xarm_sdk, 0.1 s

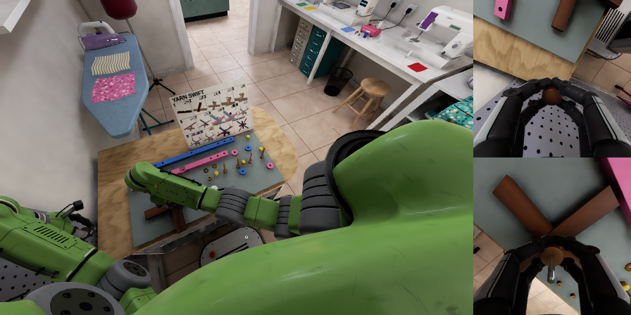R 398 160 69, -2 0 -100, 79 -61 -2, 0, tips 20 -6 145, 18 8 147, -18 9 145, -18 -8 147. L 357 414 193, 0 0 -100, -92 -39 0, 0, tips 19 5 146, 18 -8 145, -18 -13 147, -18 12 146. Base. Camera 94 -26 781, 47 -21 -86, -42 -91 0
right.set_servo_cartesian([398.0, 160.2, 68.7, -178.9, 0.6, 52.2])
right.set_gripper_position(0)
right.move_thumb(19.7, -6.0, 145.1)
right.move_index(18.4, 8.5, 146.6)
right.move_middle(-18.4, 8.9, 145.5)
right.move_ring(-18.4, -7.8, 147.2)
left.set_servo_cartesian([357.1, 413.9, 192.7, 179.9, -0.1, -66.9])
left.set_gripper_position(0)
left.move_thumb(19.3, 5.1, 145.6)
left.move_index(18.4, -8.4, 144.9)
left.move_middle(-18.4, -12.5, 146.6)
left.move_ring(-18.4, 12.5, 146.5)
base.move(0.0, 0.0, 0.0)

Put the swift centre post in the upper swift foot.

right.set_servo_cartesian([398.4, 160.1, 65.0, -178.9, 0.6, 52.2])
right.move_thumb(18.6, -0.7, 142.8)
right.move_index(18.4, -5.8, 140.4)
right.move_middle(-18.4, -2.1, 140.6)
right.move_ring(-18.4, 8.3, 139.8)
left.set_servo_cartesian([356.9, 413.8, 192.9, 180.0, 0.0, -66.9])
left.move_thumb(18.3, 1.2, 143.7)
left.move_index(18.4, -3.2, 142.8)
left.move_middle(-18.4, -3.2, 143.3)
left.move_ring(-18.4, 3.0, 143.1)
base.move(0.0, -0.1, 0.0)
